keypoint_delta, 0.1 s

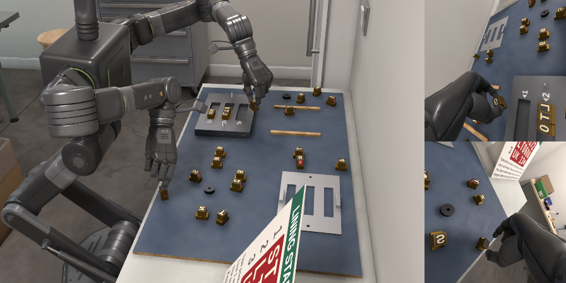R -159 726 939, -25 97 -5, 22 0 -98, 17, tips 15 24 125, 15 69 126, 6 44 74, -10 40 66, -22 39 60. L 98 698 1278, 1 100 7, -49 -5 87, 7, tips 15 -31 124, 16 -61 125, 7 -45 63, -10 -43 56, -22 -42 51. Base. Camera 1670, -2 55 84, 100 5 0

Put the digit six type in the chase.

R500500500499500504501500495t500500500i500500500m500500500r500500499l500500500 L482500509519500500497500507t502488496i502511496m500500500r500501500l501500500 B500500500
